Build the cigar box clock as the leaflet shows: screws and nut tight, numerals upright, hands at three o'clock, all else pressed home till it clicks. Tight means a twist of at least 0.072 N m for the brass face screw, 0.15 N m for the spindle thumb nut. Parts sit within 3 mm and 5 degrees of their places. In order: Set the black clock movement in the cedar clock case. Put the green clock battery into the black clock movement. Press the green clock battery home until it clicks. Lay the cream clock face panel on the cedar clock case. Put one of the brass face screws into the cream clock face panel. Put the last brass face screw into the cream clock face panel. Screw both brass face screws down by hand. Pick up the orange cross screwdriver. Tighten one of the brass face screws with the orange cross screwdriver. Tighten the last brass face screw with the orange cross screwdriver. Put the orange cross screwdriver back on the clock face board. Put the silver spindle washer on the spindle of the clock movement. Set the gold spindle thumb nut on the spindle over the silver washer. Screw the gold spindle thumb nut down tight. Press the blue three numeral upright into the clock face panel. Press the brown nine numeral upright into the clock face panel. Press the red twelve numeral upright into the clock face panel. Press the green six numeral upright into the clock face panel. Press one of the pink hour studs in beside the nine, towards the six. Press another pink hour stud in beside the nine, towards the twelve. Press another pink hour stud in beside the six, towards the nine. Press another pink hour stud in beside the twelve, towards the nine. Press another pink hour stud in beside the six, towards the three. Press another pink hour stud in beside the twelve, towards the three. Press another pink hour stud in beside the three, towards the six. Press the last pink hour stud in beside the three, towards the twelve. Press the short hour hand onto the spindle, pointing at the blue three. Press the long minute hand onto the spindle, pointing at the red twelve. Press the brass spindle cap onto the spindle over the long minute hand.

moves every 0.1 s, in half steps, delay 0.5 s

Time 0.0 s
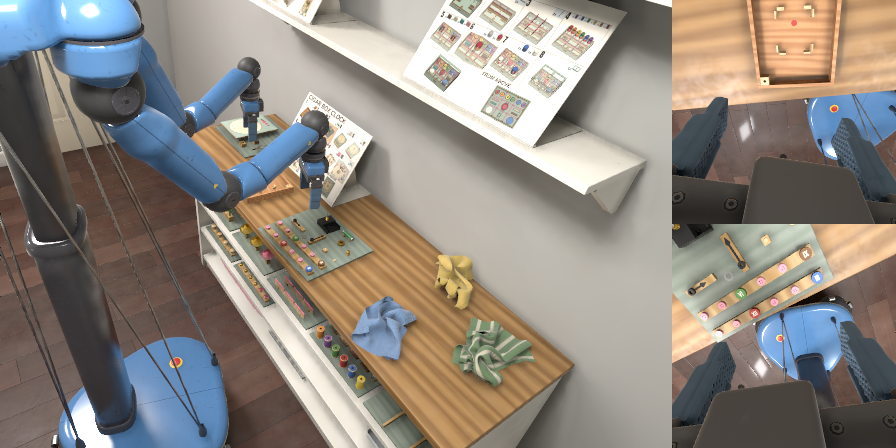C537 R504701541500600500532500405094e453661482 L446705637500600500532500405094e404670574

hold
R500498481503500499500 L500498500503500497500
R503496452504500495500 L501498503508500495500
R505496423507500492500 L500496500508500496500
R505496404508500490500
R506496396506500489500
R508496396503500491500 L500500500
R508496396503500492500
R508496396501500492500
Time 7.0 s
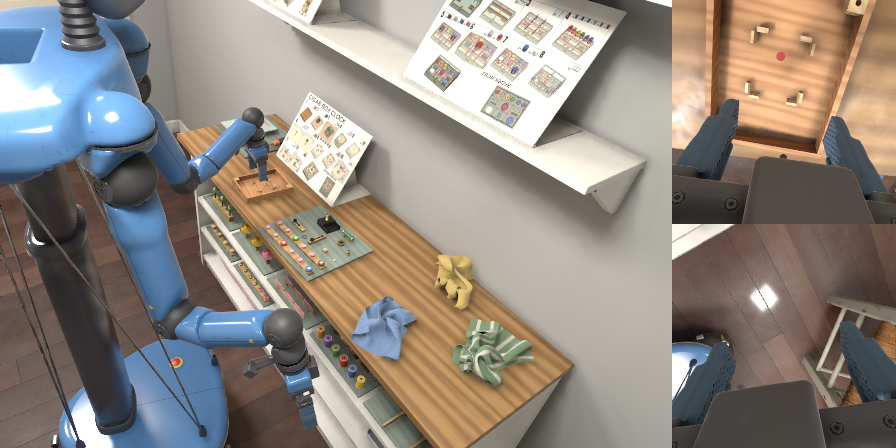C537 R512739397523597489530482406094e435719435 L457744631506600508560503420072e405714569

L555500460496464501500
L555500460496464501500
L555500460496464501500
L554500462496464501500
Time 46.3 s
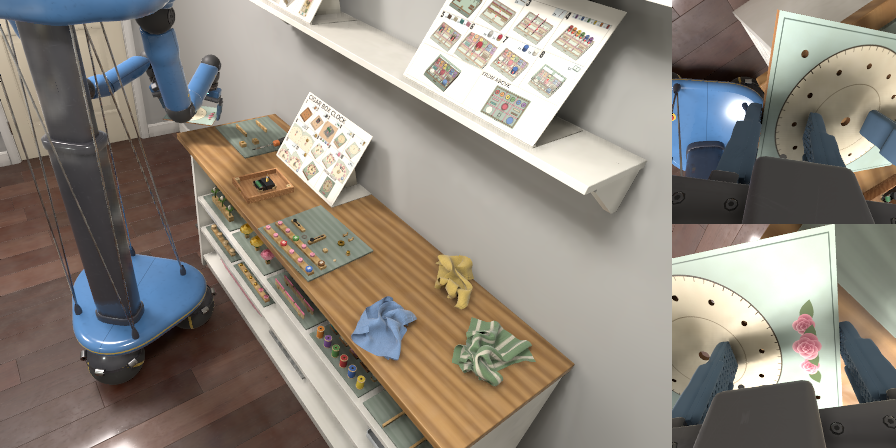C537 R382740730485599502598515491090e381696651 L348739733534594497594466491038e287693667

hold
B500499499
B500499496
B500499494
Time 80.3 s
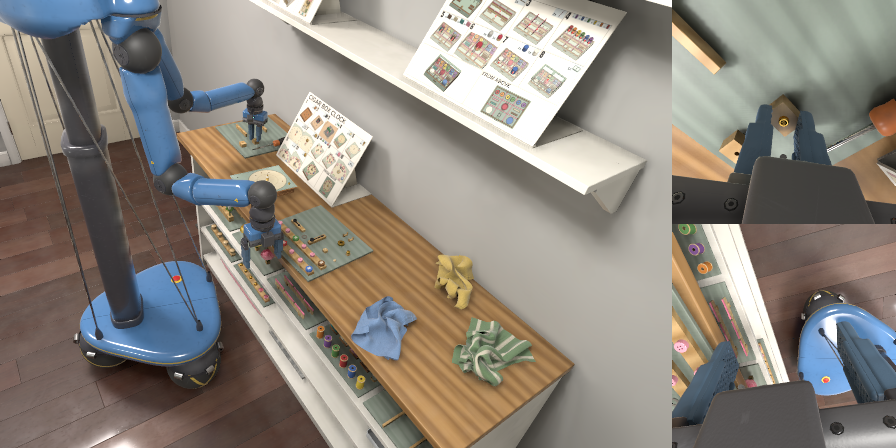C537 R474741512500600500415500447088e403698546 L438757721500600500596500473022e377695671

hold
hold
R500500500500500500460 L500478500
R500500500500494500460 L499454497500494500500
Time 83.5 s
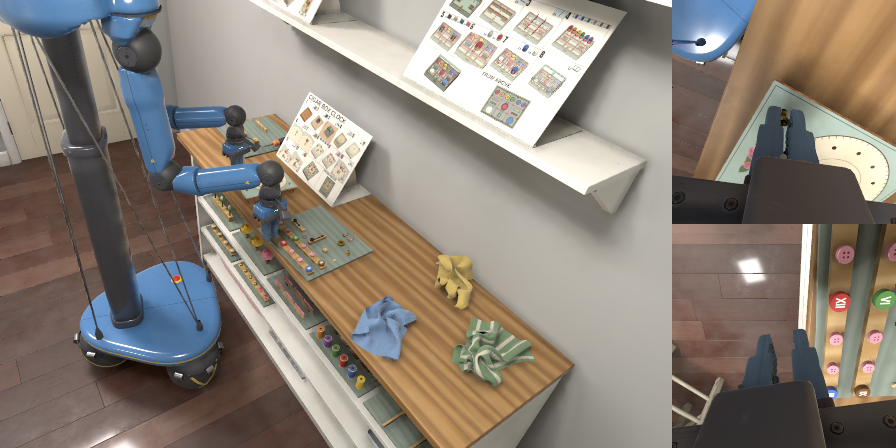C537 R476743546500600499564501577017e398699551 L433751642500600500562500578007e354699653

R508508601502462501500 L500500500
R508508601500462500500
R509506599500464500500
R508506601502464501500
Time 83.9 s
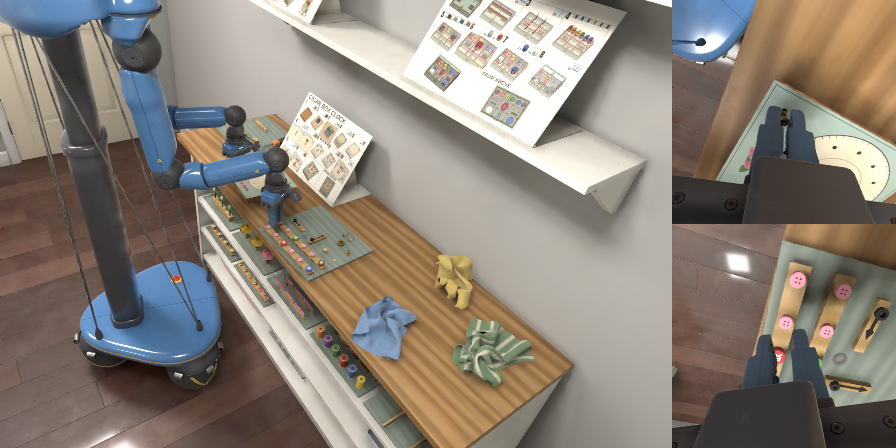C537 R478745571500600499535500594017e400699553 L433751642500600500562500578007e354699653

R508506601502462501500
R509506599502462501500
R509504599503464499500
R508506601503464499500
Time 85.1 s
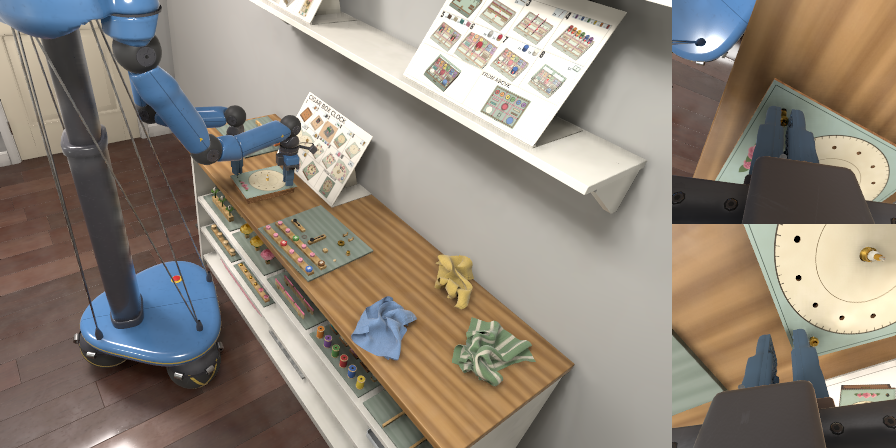C537 R482750633500600499456501590017e423688580 L433751642500600500562500578007e354699653

L500500500
L500502500
R500500500500498500500 L503506499
L503508499
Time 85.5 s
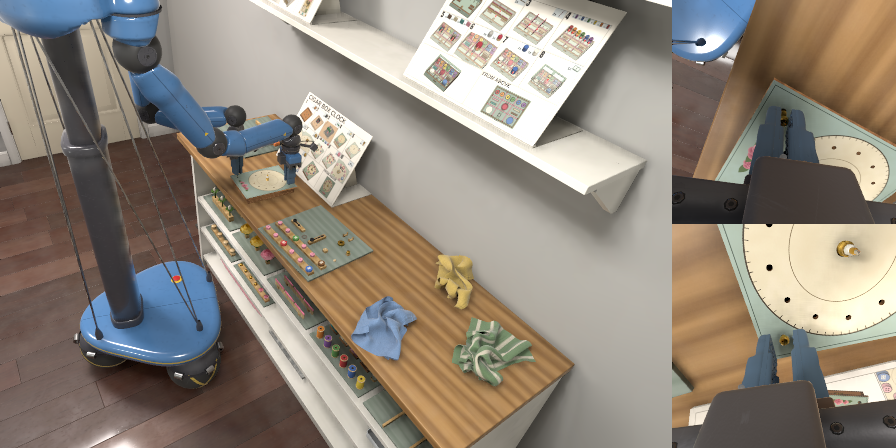C537 R483752637500600500452500588017e425687583 L433751642500600500562500578007e354699653

L501506498
L499504497
L498506499
L500510500
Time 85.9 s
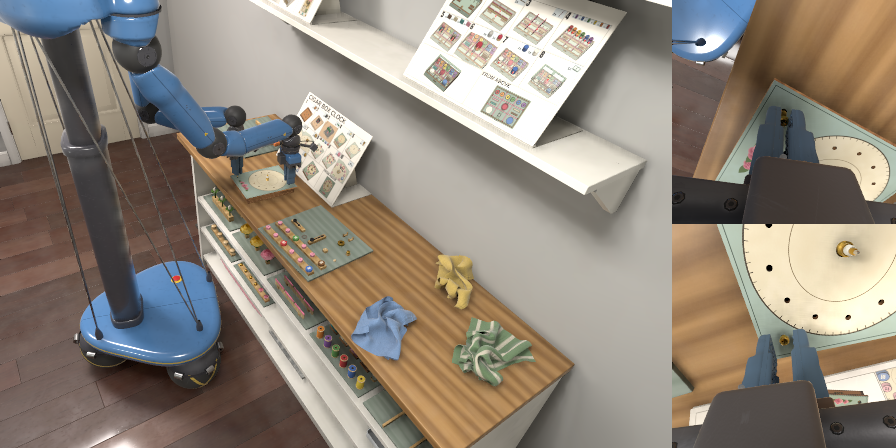C537 R483752637500600500451500587017e425687583 L433752641500600500562500578007e354699653

L500514500
L500510500
hold
hold
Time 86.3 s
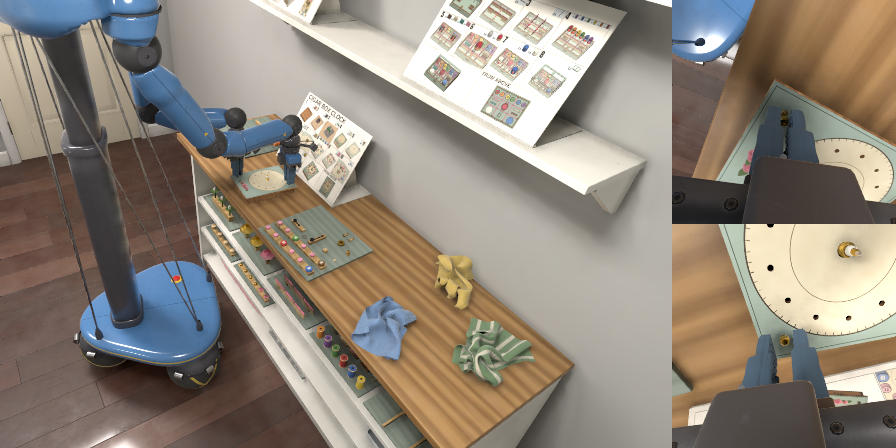C537 R483752637500600500451500587017e425687583 L433753641500600500562500578007e354699653

R503508499 L498504499500498500500
R503516499500500500483
R501512498 L498504499500500500500
hold
R500500500
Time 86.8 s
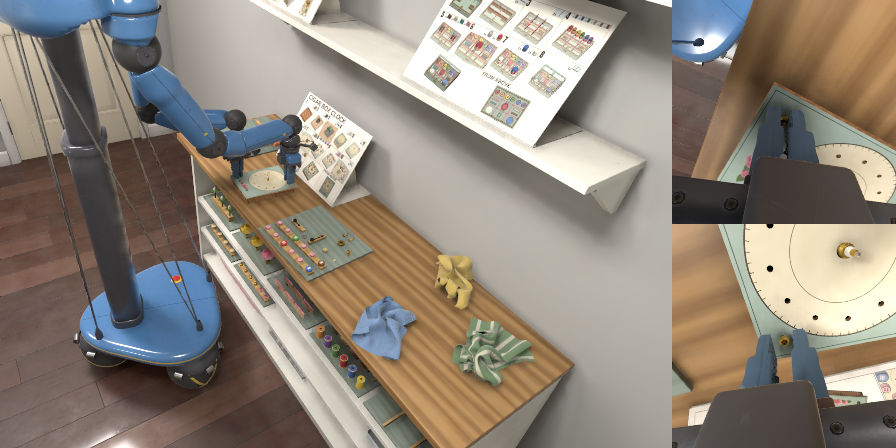C537 R483752637500600500451500587017e425687583 L433754641500600500562500578007e354699653

hold
hold
hold
R500502500
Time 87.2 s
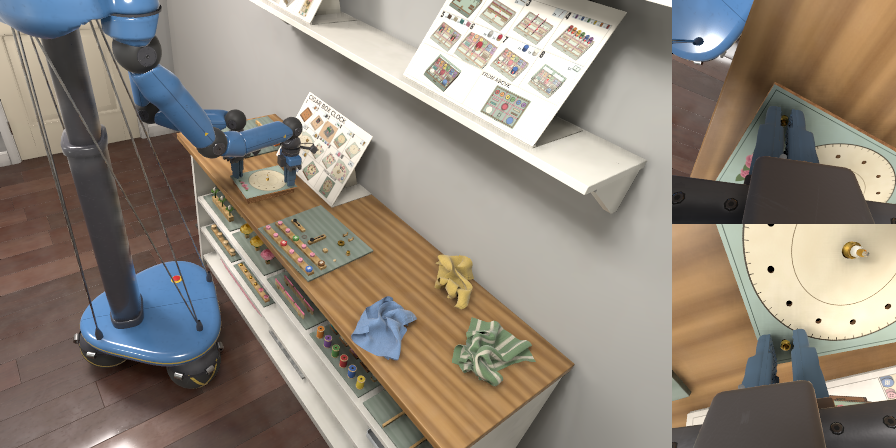C537 R483754637500600500451500587017e425687583 L433754641500600500562500579007e354699653

R500502500500508500500 L498504499500508500500
R500502500500544500500 L498504499500544500500
R500502500500582500500 L498504499500582500500
R500502500500598500500 L500504500502598501500
R500502500500602500500 L500504500502602501500
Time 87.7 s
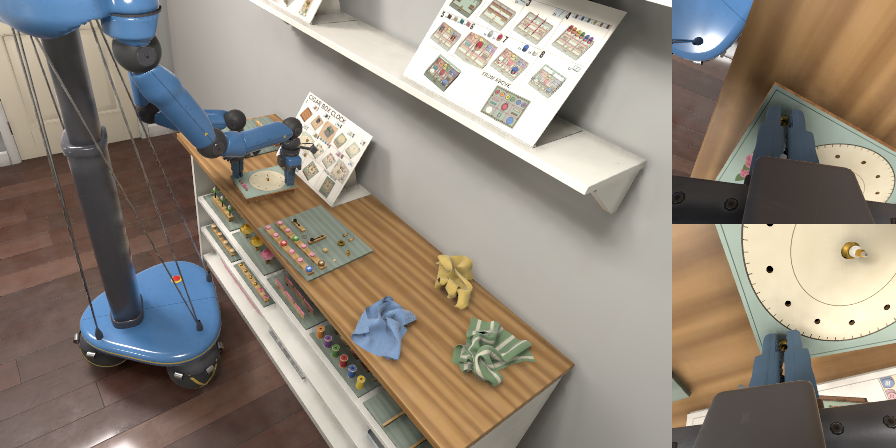C537 R483754637500600500452500588008e425687583 L433754641501600500563500578007e354699653

R500502500500602500500 L500504500500604500500
R500502500500602500500 L500504500500604500500
R500502500500602500500 L500504500500602500500
R502502501500602500500 L500504500500602500500
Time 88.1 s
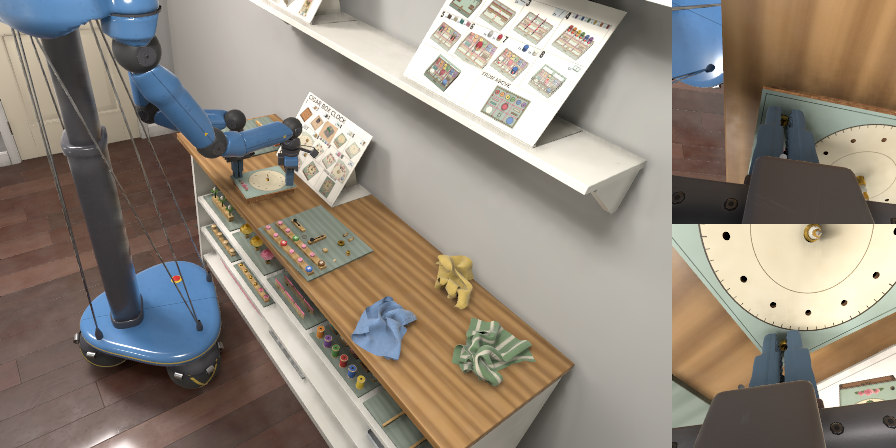C537 R483754637500600500512500599008e425687583 L433754641501600500596499528007e354699653

R502502501500602500500 L500504500500604500500
R502502501500602500500 L500504500500604500500
R502502501500602500500 L500504500502604501500
R502502501500602500500 L500504500502604501500
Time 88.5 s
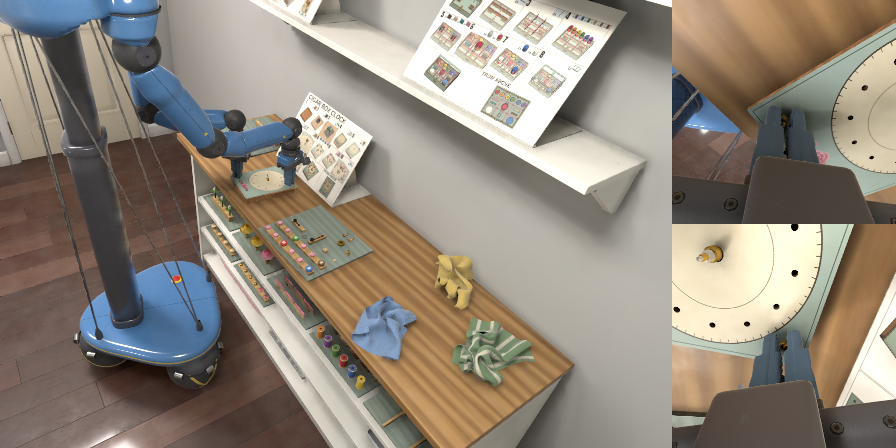C537 R483754637500600500572500569008e425687583 L433754641501600500592499461007e354699653

R502502501500602500500 L501504498499604502500
R502502501500602500500 L501504498499602502500
R502502501500602500500 L501504498500602500500
R502502501501602498500 L501504498500604500500
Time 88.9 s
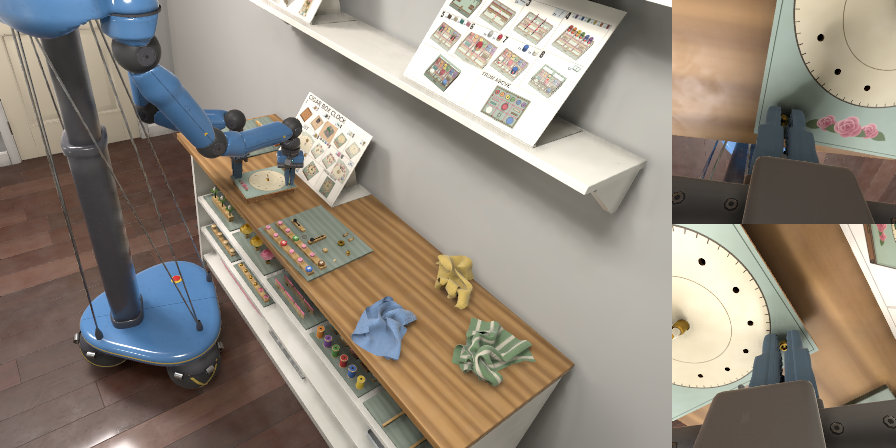C537 R483754637500600500600500498008e425687583 L433754641501600500537500407007e354699653

R502502501501602498500 L501504498500604500500
R502502501502602501500 L501504498500604500500
R500502500502602501500 L501504498500604500500
R500502500500602500500 L501504498500602500500
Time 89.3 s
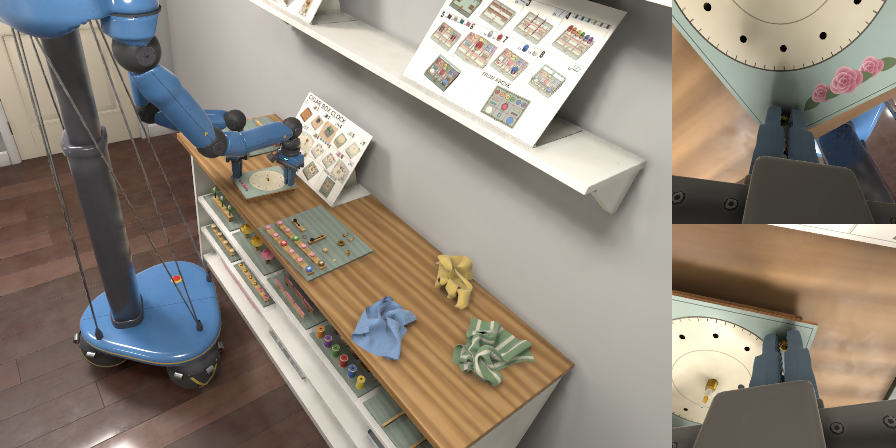C537 R483754637500600499569500428008e425687583 L433754641500600500461500408007e354699653

R500502500500602500500 L501504498500602500500
R500502500500602500500 L501504498500604500500
R500502500500602500500 L501504498500604500500
R500502500500602500500 L498504499500604500500
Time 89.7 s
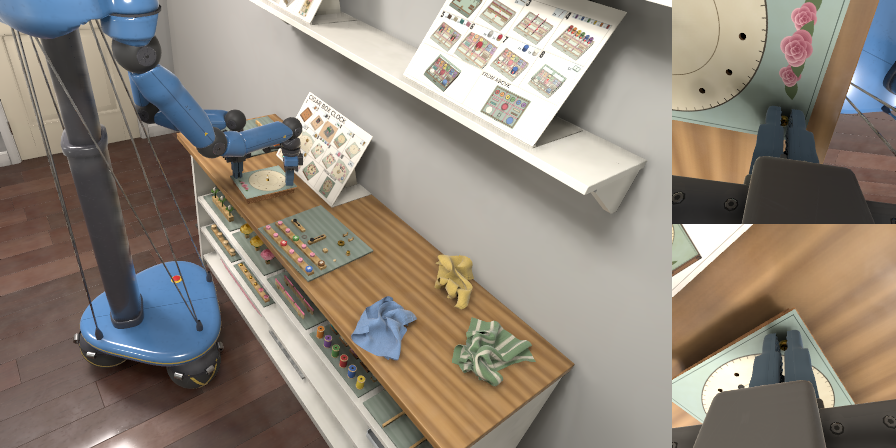C537 R483755637500600500488500401008e425687583 L433754641500600500404500472007e354699653

R500502500500602500500 L498504499500604500500
R500502500500602500500 L498504499499604502500
R500502500501602498500 L498504499499602502500
R500502500501594498515 L498504499500594500514
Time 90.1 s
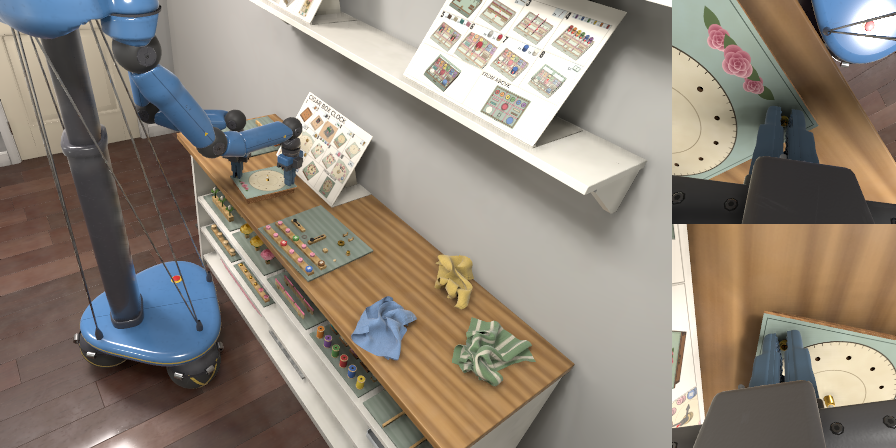C537 R483755637500600500428500431008e425687583 L433754641500600500408500539007e354699653

R500502500500558500507 L498502499500560500507
hold
R500502500500502500500
hold
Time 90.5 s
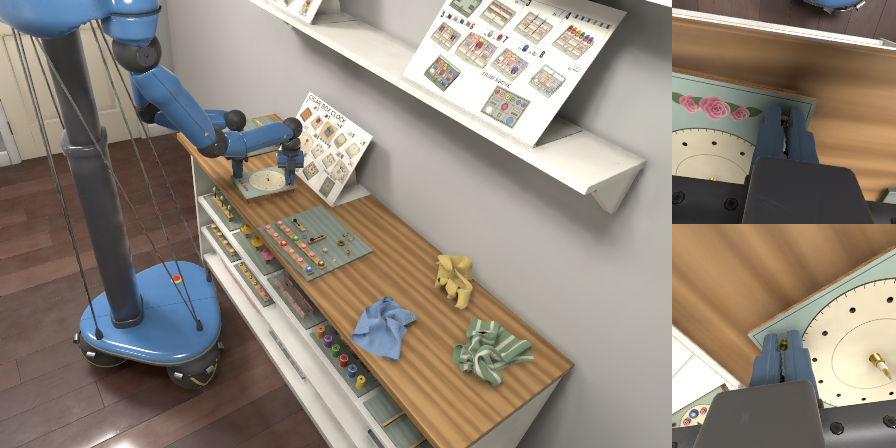C537 R483755637500600500401500511008e425687583 L433754641500600500471500596007e354699653

hold
R500498500500492500500 L500500500500494500500
R500498500500456500500 L500500500500458500500
R500498500500418500500 L500500500500418500500
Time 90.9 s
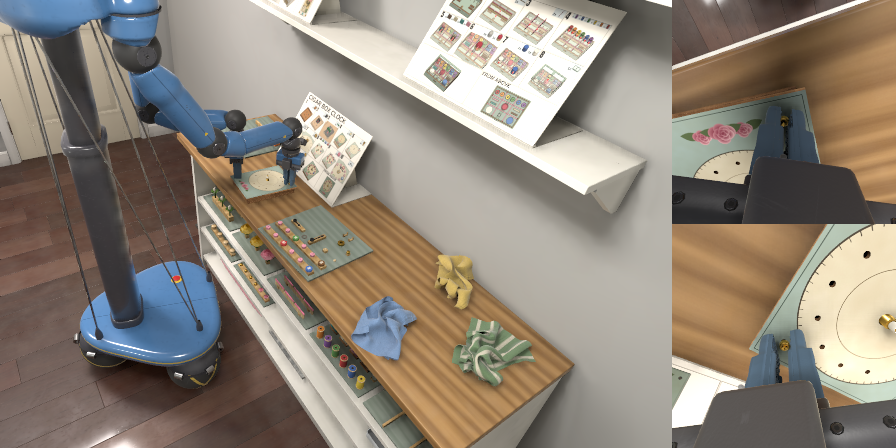C537 R483755637500600500404500528015e425687583 L433755641500600500488500599017e354699653

R500500500500402500500 L500500500500400500500
R500500500500398500500 L500500500500398500500
R500500500500398500500 L500500500500398500500
R500500500500398500500 L500500500500398500500
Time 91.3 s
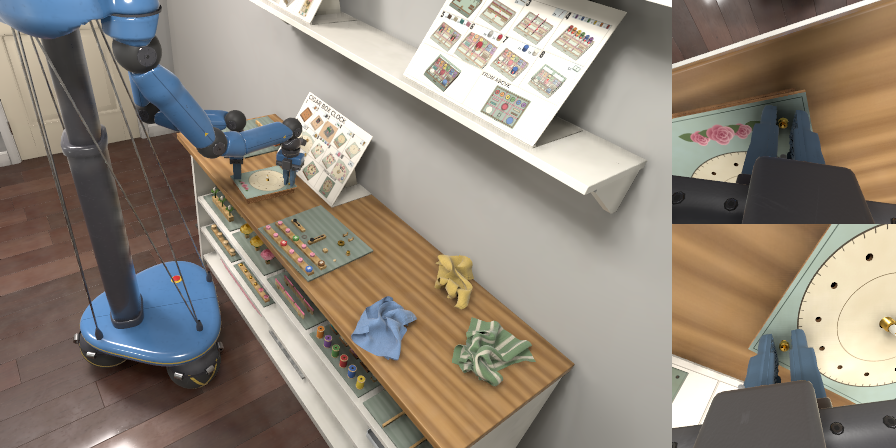C537 R483755637500600500400500505015e425687583 L433755641500600500466500594014e354699653

R500500500500398500500 L500500500500398500500
R500500500500398500500 L500498500500398500500
R500500500500398500500 L498498499500400500500
R499500497500398500500 L498500499500398500500
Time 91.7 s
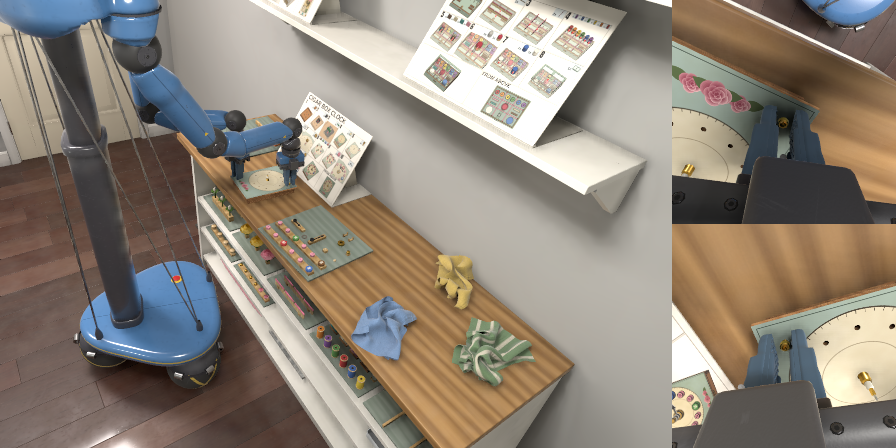C537 R483755637500600500419500441015e425687583 L433755641500600500414500551014e354699653

R499498497500398500500 L500500500500398500500
R500498500500398500500 L500500500500398500500
R499500502498398499500 L500500500500398500500
R500500500498398499500 L500500500500398500500
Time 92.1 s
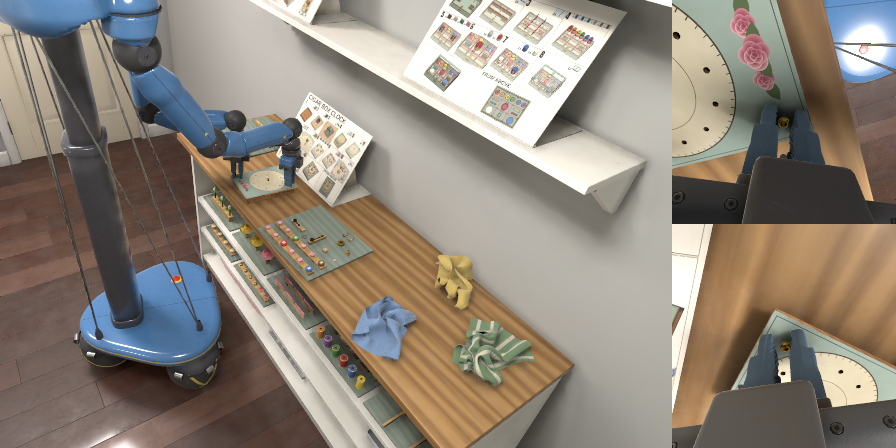C537 R483755637500600500485500401015e425687583 L433755641500600500403500476014e354699653

R500500500500398500500 L500500500498398499500
R500500500500398500500 L500500500498398499500
R500500500500398500500 L500498500500398500500
R500498500500398500500 L500498500500398500500
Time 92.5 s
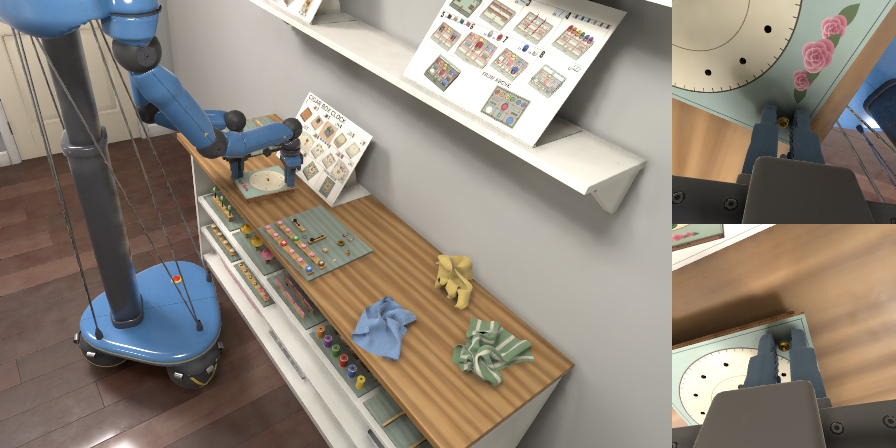C537 R483755637500600500559500420015e425687583 L433755641500600500449501414014e354699653

R500498500500398500500 L501500498500398500500
R500500500500400500500 L500500500500398500500
R500500500500398500500 L500500500500398500500
R500500500500398500500 L498500499498400499500
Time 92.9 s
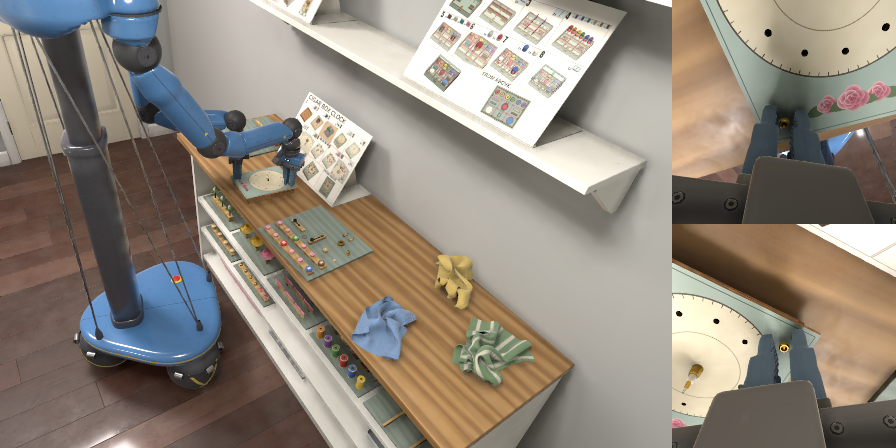C537 R483755637500600500600500495015e425687583 L433755641500600500534500406014e354699653

R498500499500398500500 L498500499498400499500
R498498499501398498500 L500498500500398500500
R500498500501398498500 L500498500500398500500
R500500500500398500500 L500500500500398500500
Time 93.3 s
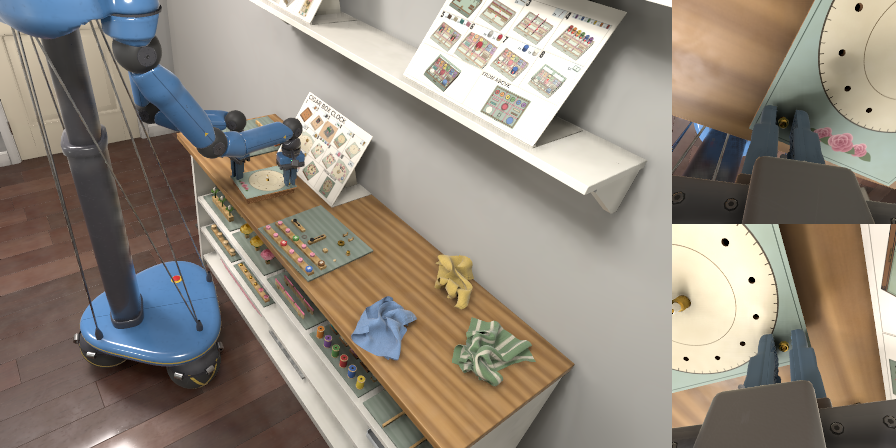C537 R483755637500600500574500567015e425687583 L433755641500600500591500458014e354699653

R500500500500398500500 L500500500500398500500
R500500500500406500500 L500500500500406500500
R500500500500442500500 L500500500500442500500
L500500500500480500500
